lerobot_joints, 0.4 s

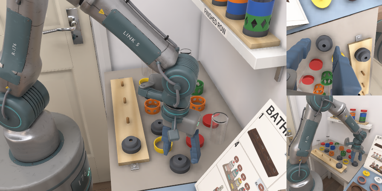R joints 5 18 116 1 52 -81, 464 -34 55, -10 3 -99, -96 26 11, 65. Torso joints 32. Camera 509 -570 639, -16 79 -59, 99 16 -5
{"j1.pos": 5.1, "j2.pos": 17.6, "j3.pos": 116.1, "j4.pos": 1.4, "j5.pos": 52.1, "j6.pos": -81.0, "grip.pos": 72, "t1.pos": 32.5}

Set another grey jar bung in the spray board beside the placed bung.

{"j1.pos": 5.0, "j2.pos": 18.1, "j3.pos": 116.5, "j4.pos": 1.5, "j5.pos": 51.1, "j6.pos": -81.0, "grip.pos": 72, "t1.pos": 32.5}
